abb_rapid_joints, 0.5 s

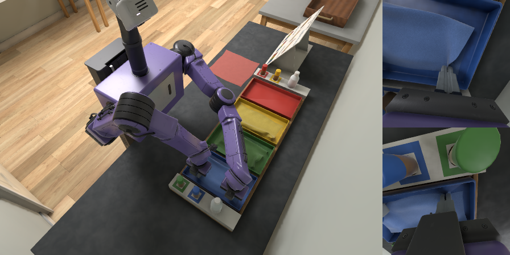R joints 143 -1 26 123 -26 -30 151, 385 -101 842, 0 0 -100, -100 1 0, 2. L joints 75 -13 103 44 33 110 109, 551 -108 843, 0 0 -100, 100 -1 0, 2. Torso joints 711. Base. Camera 600 -436 1800, -33 45 -83, 83 56 -3
T_ROB_R: MoveAbsJ [142.5,-1.3,25.7,122.5,-26.1,-30.3,151.0], vmax, fine, tool0;
T_ROB_R: g_MoveTo 2.0;
T_ROB_L: MoveAbsJ [74.9,-13.1,102.9,43.9,32.7,109.8,109.1], vmax, fine, tool0;
T_ROB_L: g_MoveTo 1.9;
Set_torso [710.6];
Set_base [0.0,0.0,0.0];

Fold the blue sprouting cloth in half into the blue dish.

T_ROB_R: MoveAbsJ [141.9,-1.7,25.4,122.2,-26.3,-29.8,150.9], vmax, fine, tool0;
T_ROB_R: g_MoveTo 0.0;
T_ROB_L: MoveAbsJ [74.3,-13.0,102.8,43.9,32.6,109.2,109.3], vmax, fine, tool0;
T_ROB_L: g_MoveTo 4.0;
Set_base [0.2,0.0,0.0];
